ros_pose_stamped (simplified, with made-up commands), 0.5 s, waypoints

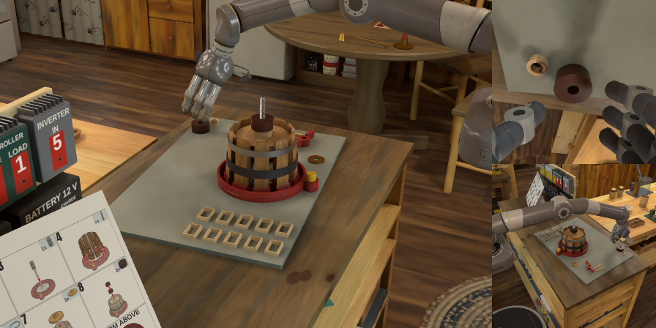R 900 -129 89, 33 10 -94, -16 99 5, 64, tips 0 -44 176, 30 42 178, 0 43 178, -30 42 178. Base. Camera 78 1393 806, 36 -81 -46, -91 -41 1
pose: {position: {x: 0.8999, y: -0.1294, z: 0.0891}, orientation: {x: -0.075, y: 0.982, z: 0.036, w: 0.171}}
gripper: {position: 0.0640}
thumb: {thumb_x: 0.0000, thumb_y: -0.0444, thumb_z: 0.1757}
index: {index_x: 0.0303, index_y: 0.0425, index_z: 0.1780}
middle: {middle_x: 0.0000, middle_y: 0.0428, middle_z: 0.1781}
ring: {ring_x: -0.0303, ring_y: 0.0424, ring_z: 0.1776}
base: {forward: 0.0000, left: 0.0000, turn_left: 0.000}

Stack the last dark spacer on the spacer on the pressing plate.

pose: {position: {x: 0.9005, y: -0.1288, z: 0.0449}, orientation: {x: -0.079, y: 0.982, z: 0.037, w: 0.170}}
gripper: {position: 0.0646}
thumb: {thumb_x: 0.0000, thumb_y: -0.0447, thumb_z: 0.1757}
index: {index_x: 0.0303, index_y: 0.0427, index_z: 0.1780}
middle: {middle_x: 0.0000, middle_y: 0.0425, middle_z: 0.1780}
ring: {ring_x: -0.0303, ring_y: 0.0426, ring_z: 0.1776}
